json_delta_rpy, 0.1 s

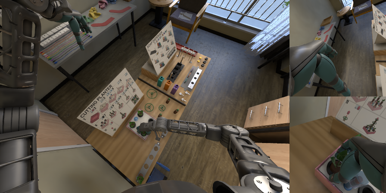R 268 -11 84, -25 8 -96, 43 90 -3, 52, tips 15 13 125, 24 79 125, 6 80 125, -10 42 58. L 680 185 600, 0 0 -100, -98 18 0, 96, tips 15 12 123, 21 -106 124, 4 -106 125, -13 -107 122. Base. Head -10 66. Camera 219 -10 894, 40 -7 -91, -17 -99 0

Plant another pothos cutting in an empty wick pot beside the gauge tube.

{"right": {"grip": 0.90}}
